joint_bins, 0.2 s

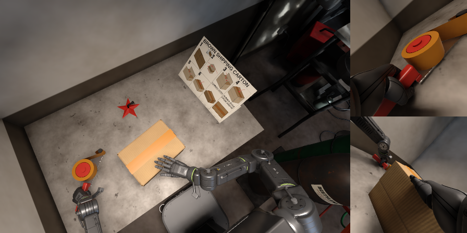R joints 28 31 -67 129 2 -64 43, 396 33 914, 27 20 -94, 74 58 34, 24, tips 46 87 63, 23 120 82, 4 128 86, -15 121 83, -34 103 72. L joints 15 45 -23 78 22 -52 53, 534 439 770, 4 -6 -100, -84 -55 0, 0, tips 15 -37 100, 18 -49 103, 4 -38 102, -10 -44 102, -23 -46 92. Torso joints 762. Base. Camera 375 111 1821, 25 -25 -94, -53 -85 8

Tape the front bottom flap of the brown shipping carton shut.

128 128 128 128 128 128 128 30 128 128 128 128 128 127 128 128 128 128 128 128 128 128 128 128 128 128 128 128 128 128 0 128 127 128 128 128 128 128 129 128 128 129 128 128 129 128 128 128 128 128
